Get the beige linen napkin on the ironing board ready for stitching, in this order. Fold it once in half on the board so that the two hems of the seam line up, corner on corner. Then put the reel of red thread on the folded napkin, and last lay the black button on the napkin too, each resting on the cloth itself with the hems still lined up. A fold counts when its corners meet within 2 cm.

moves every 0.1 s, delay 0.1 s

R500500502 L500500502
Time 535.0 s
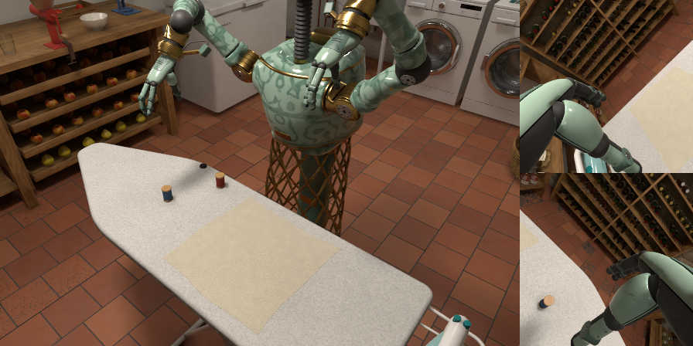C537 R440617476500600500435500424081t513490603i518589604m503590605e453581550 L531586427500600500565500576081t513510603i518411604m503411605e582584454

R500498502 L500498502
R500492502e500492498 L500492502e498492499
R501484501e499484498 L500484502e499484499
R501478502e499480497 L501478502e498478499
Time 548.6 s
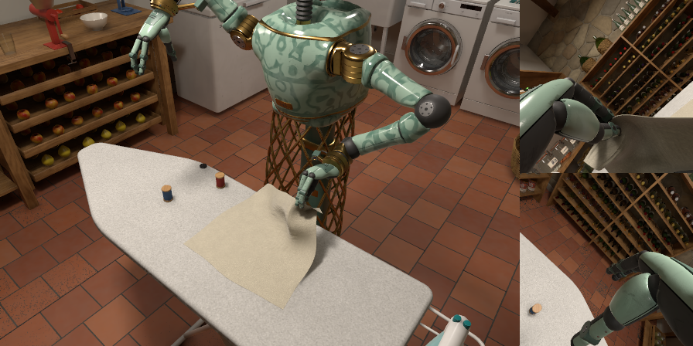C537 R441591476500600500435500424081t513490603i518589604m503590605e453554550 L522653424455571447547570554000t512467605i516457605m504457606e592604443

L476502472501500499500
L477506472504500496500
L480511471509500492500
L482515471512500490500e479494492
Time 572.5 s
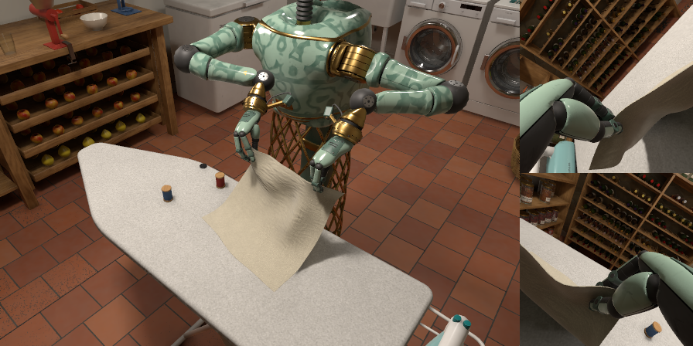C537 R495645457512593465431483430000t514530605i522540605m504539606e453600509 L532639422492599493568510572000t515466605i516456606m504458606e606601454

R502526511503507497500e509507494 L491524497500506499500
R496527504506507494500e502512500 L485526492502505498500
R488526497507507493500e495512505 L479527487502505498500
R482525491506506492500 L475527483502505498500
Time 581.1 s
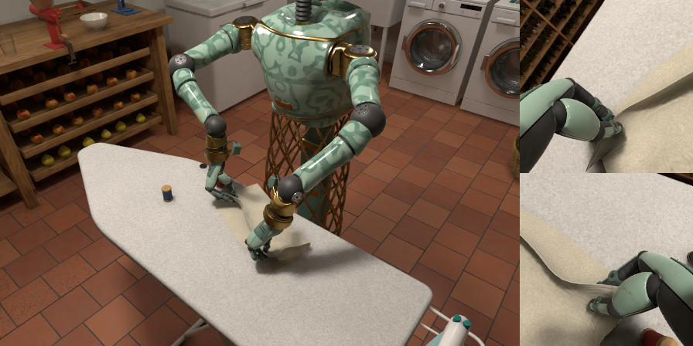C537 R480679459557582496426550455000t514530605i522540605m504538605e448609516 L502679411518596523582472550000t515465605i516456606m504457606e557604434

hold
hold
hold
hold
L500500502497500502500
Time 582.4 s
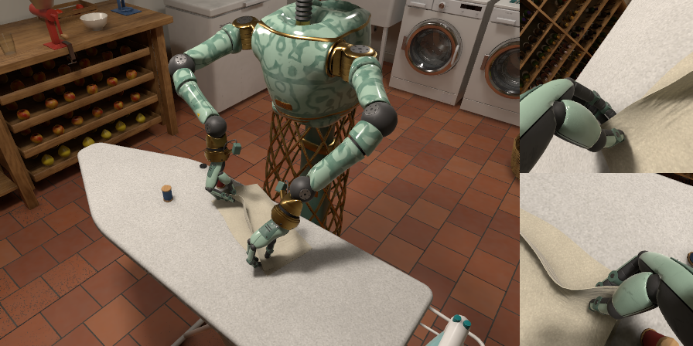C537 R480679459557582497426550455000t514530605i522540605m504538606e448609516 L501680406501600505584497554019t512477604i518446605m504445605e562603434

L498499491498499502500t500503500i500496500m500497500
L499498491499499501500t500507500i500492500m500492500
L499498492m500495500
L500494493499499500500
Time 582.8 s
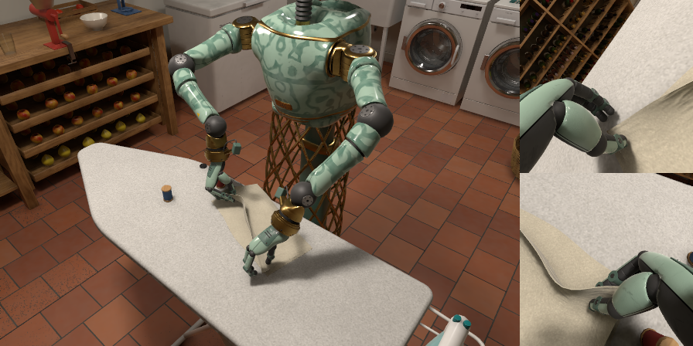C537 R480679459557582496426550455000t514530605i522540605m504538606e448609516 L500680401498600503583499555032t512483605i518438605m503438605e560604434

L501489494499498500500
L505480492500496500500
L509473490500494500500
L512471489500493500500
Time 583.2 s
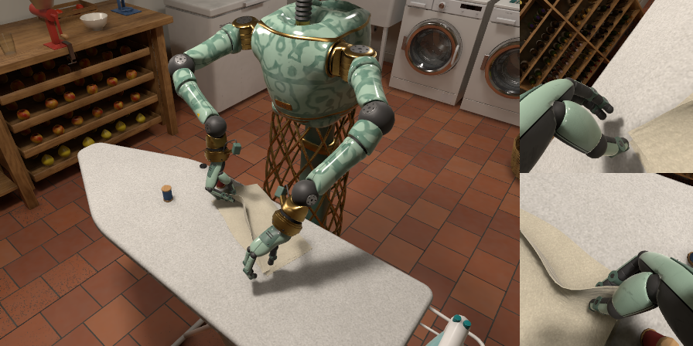C537 R480679459557582496426550455000t514530605i522540605m504538606e448609516 L501674395498600503581500559037t512485605i518436605m503435605e561603434

L513474491500493500500
L508484496
hold
L500499503
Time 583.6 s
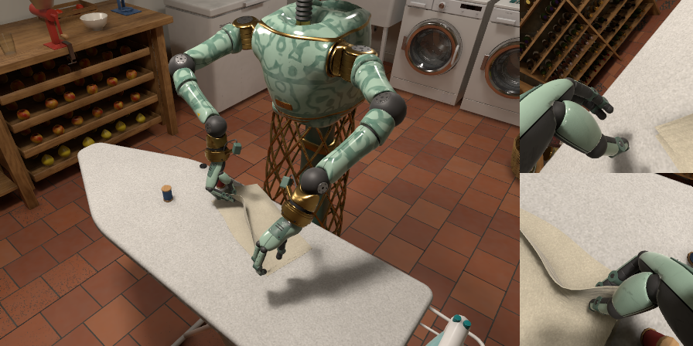C537 R480679459557582496426550455000t514530605i522540605m504538606e448609516 L505665391498600503576500565037t512485605i518436605m503435605e565597433

hold
hold
hold
L501499504
L501498505
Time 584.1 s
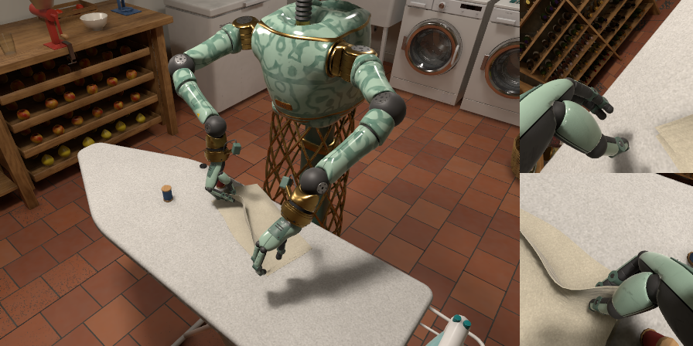C537 R480679459557582496426550455000t514530605i522540605m504538606e447609516 L505665391498600503576500565037t512485605i518436605m503435605e565597433

hold
hold
hold
R502499502500499503500t500516495i495492497m500496498 L507493504499497500500
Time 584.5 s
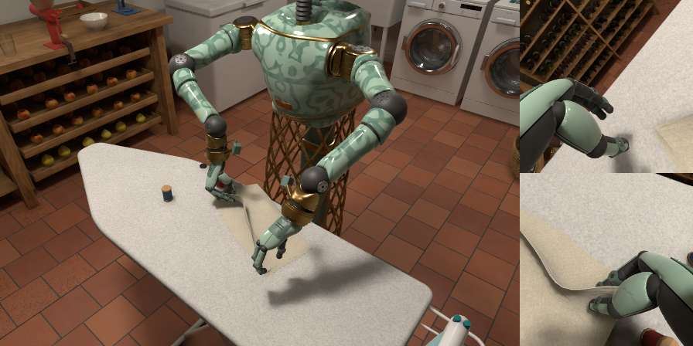C537 R480679459557582496426550455000t514530605i522540605m504538606e448609516 L505665391498600503576500565037t512485605i518436605m503435605e566597433

R503498502500498507500t499511496i495496498m500501498 L515485505498495500500
R502497501499497510500t499498499i497509501m500511501 L524481506498495500500
R501498500499497512500t500503499i499508501m500507500 L530481509499495500500
R500500500500497514500t501495499i499515500m500512500 L535482513499494500500
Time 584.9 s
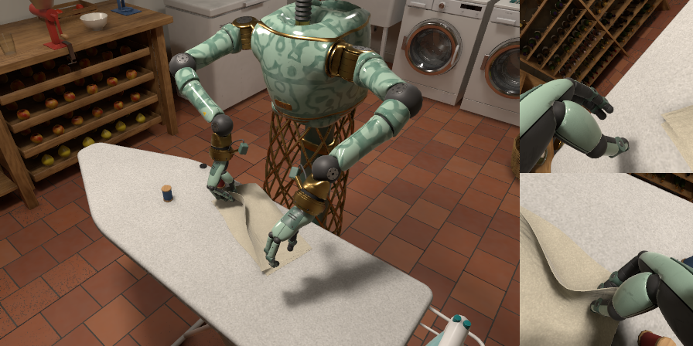C537 R481678458548588498422541452001t512529605i518542605m503544605e449607514 L513658392498600501572501570037t512485605i518436605m503435605e573593435

R498500498500497516500t500499500i499508500m500504500 L538484515498494500500
R497500497500498516500t500491500i500512499m500510500 L539486515499495500500
R496500496500498516500t500498500i500503499m500503500 L539489516499495500500
R494500494500499515500t500490500i500510500m500510500 L539491517499494500500
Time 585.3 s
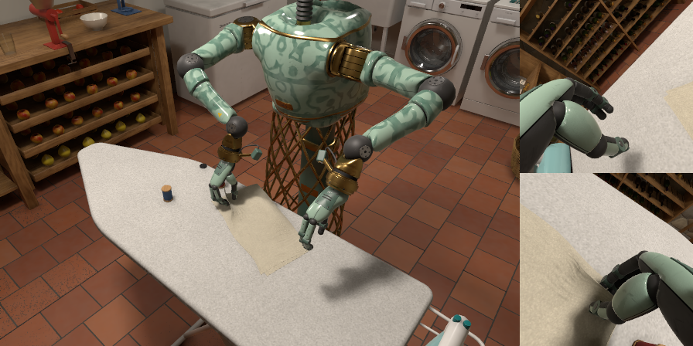C537 R479679457525597500417522450016t513525604i518554606m503553605e455605508 L530652397496600498565504575037t512485605i518436605m503435605e591593442

R493500492499499513500t500497500i500502500m500503500 L538492517499494500500
R492501491500497512500t500491500i500509500m500509500 L531494515499495499500
R492501491500496511500t500497500i500502500m500503500 L525495512499495499500
R491500491499495507500t500492500i500508500m500508500 L527496512499495500500
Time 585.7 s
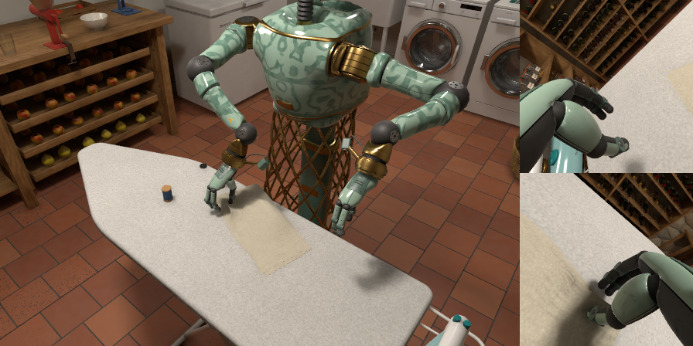C537 R475679452505600501416505447030t512518604i518561605m503561605e461605503 L545648403496600495559506581037t512485605i518436605m503435605e606602454

R490499491499495504500t500497500i500502500m500502500 L530496514499495500500
R490494493499496501500t500493500i500507500m500507500 L520497510
R491488497499496500500 L506499505500499499500
R495484503e492491504
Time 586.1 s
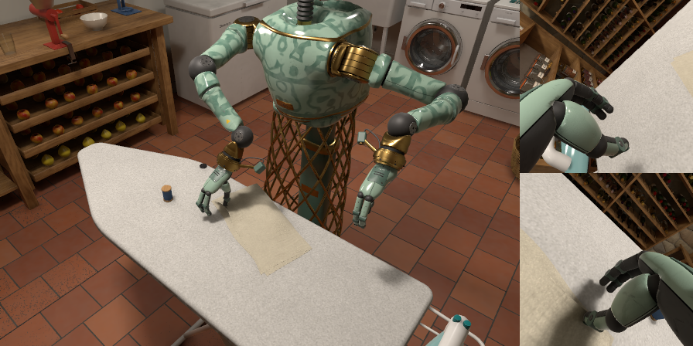C537 R471677448500600500419500441042t512512604i518567606m503567605e463605502 L555647407496600494554507584037t512485605i518436605m503435605e612608465

R498482508500499500500e492489504 L499500501
R500488507e496492502
Re500499500
hold
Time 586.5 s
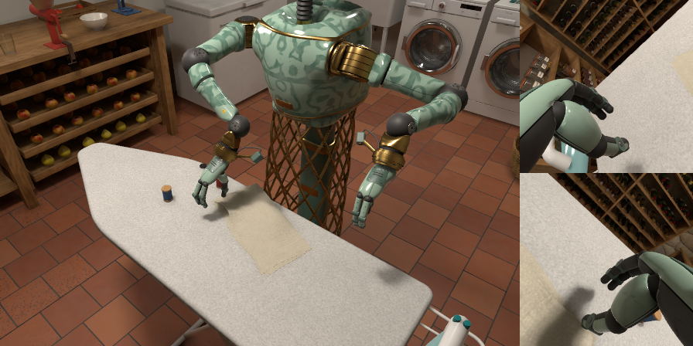C537 R470672450500600500421500439047t512510604i518569606m503570605e459600504 L555647407497600494554507584037t512485605i518436605m503435605e612608465

R500499502
hold
hold
L499500501
R499500501 L498500501
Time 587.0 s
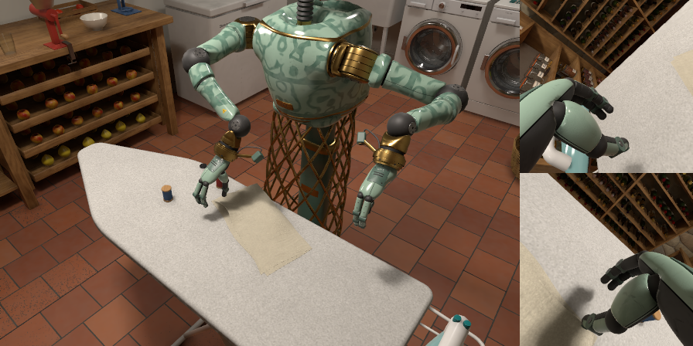C537 R470671450500600500420500439047t512510604i518569606m503570605e459600504 L555647407497600494554507584037t512485605i518436605m503435605e612608465

L499499501
hold
hold
hold
R501491511500496500500
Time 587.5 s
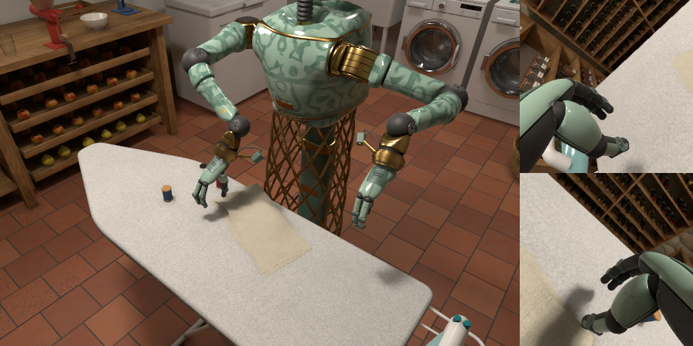C537 R470672449500600500420500439047t512510604i518569606m503570605e459600504 L555647406497600494554507584037t512485605i518436605m503435605e612608464

R501483521500492500500
R502484529500491500500
R502490533500491500500
R502494534500491500500
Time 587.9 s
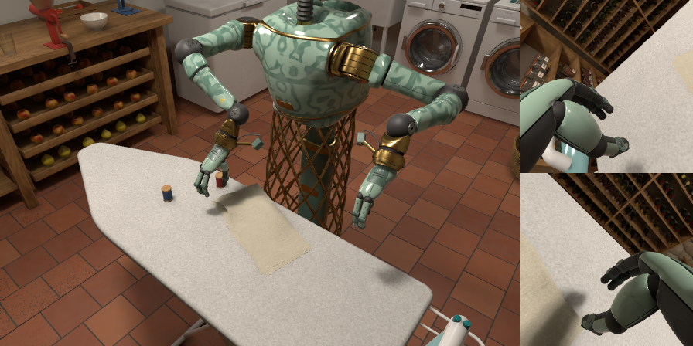C537 R471666457500600500427500432047t512510604i518569606m503570605e453594508 L555647406497600494554507584037t512485605i518436605m503435605e612608464

R502497534500492500500
R503501534501492500500e488500514
R503505533501491500500
R502508526500491500500
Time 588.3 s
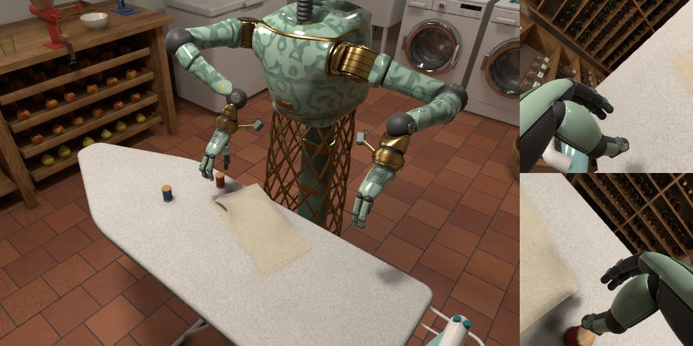C537 R472665471500600499436500423047t512510604i518569606m503570605e447592516 L555647407497600494554507584037t512485605i518436605m503435605e612608464

R501510517500492500500
R500507508501495500500
hold
R500500501
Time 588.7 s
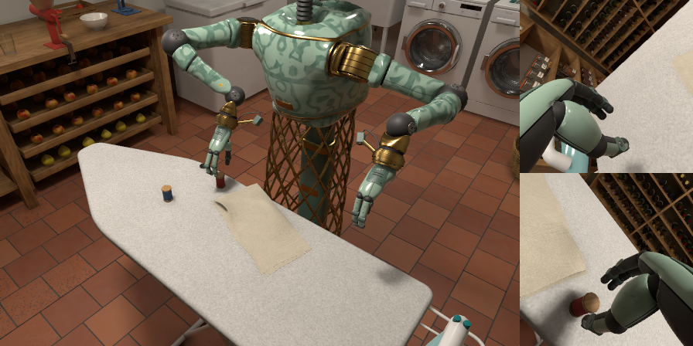C537 R473668479500600500446500416047t512510604i518569606m503570605e444593520 L555647407497600494554507584037t512485605i518436605m503435605e612608464

hold
hold
R500500502
R499506501
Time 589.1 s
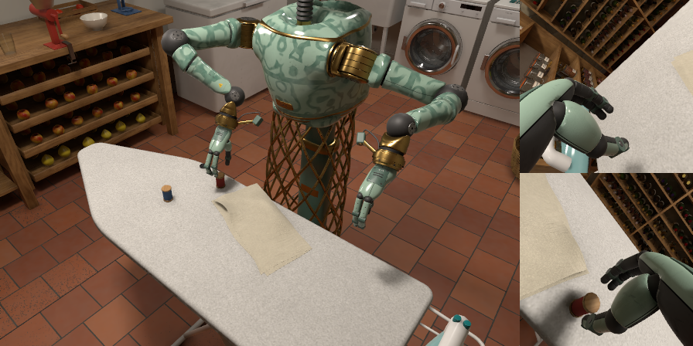C537 R473668479500600500446500416047t512510604i518569606m503570605e444593520 L555647406497600494554507584037t512485605i518436605m503435605e612608464

R499517500
R499521500t501504500i500499500m500499500
R499518500t501508500i500496500m500497500
R500512501t500503500i500499500m500499500
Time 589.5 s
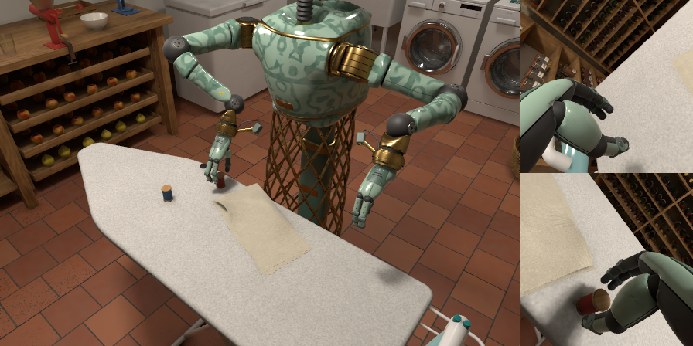C537 R472675478500600500446500416045t513511604i518569606m503569605e444598518 L555647406497600494554507584037t512485605i518436605m503435605e612608464

Rt500506499i500495499m500497499
R500501502t500497500i500499500m500499500
hold
Rt500506500i500493500m500492500
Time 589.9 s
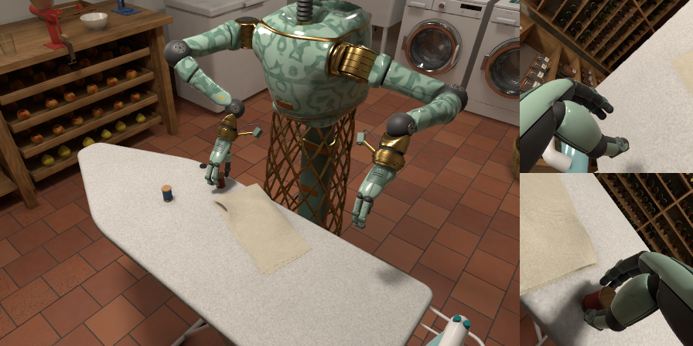C537 R472677478500600500446500416039t513515604i518565605m503567605e445600518 L555647406497600494554507584037t512485605i518436605m503435605e612608464

Rt500511500i500488500m500488500
Rt500511500i500488500m500488500
Rt500502500i500498500m500499500
Rt500506499i500497499m500499499
